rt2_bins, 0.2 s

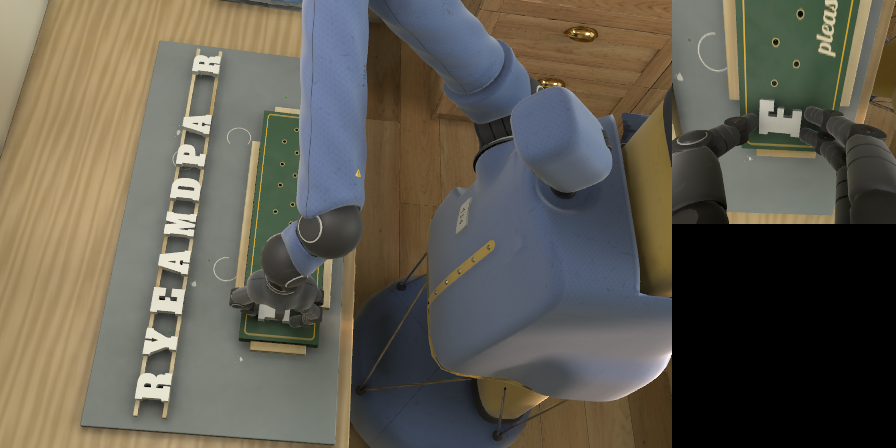R 487 160 51, 0 -8 -100, -100 0 0, 56, tips 0 -45 176, 15 36 178, -15 32 176. Base. Camera 525 627 1268, -10 -47 -88, -99 -5 13

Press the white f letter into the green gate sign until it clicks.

0 130 128 136 128 128 128 115 128 124 129 128 130 128 128 135 129 128 128 128
